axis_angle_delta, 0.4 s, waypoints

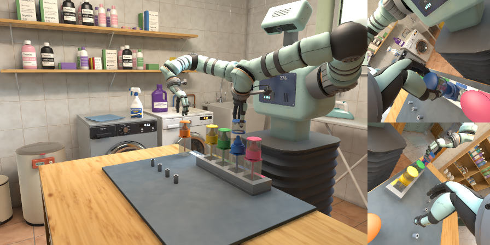R 402 -234 1105, 0 0 -100, 8 100 0, 60, tips 13 3 104, 18 76 105, 4 76 106. L 318 44 1095, 0 0 -100, 49 87 0, 41, tips 13 -11 105, 18 -65 105, 3 -65 105. Base. Camera 979 761 1284, -50 -84 -19, -86 51 0

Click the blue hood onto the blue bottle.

right position: 0.0 0.0 0.0; gripper: 6.1; thumb: 0.0 -0.1 0.0; index: 0.0 0.0 0.0
left position: 0.0 0.1 -1.1; rotation: -0.77 0.61 -0.18 2.3; gripper: 2.6; thumb: 0.3 -3.0 -0.8; index: -0.1 2.0 -0.5; middle: 0.1 1.2 -0.3
base: 0.0 0.0 0.0
